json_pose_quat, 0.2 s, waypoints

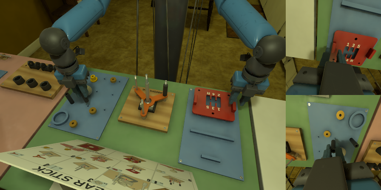R 430 -240 95, 1 0 -100, 27 -96 0, 16. L 299 333 61, 0 0 -100, 0 -100 0, 26. Base. Camera 738 123 558, -59 -22 -77, -28 96 -6
{"right": {"position": [0.430, -0.240, 0.095], "rotation": [0.002, 0.991, 0.136, 0.004], "gripper": 0.016}, "left": {"position": [0.299, 0.333, 0.061], "rotation": [0.002, -1.000, 0.001, 0.000], "gripper": 0.026}, "base": [0.000, 0.000, 0.000]}

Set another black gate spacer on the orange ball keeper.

{"right": {"position": [0.430, -0.214, 0.133], "rotation": [-0.001, 0.989, 0.149, 0.000], "gripper": 0.009}}
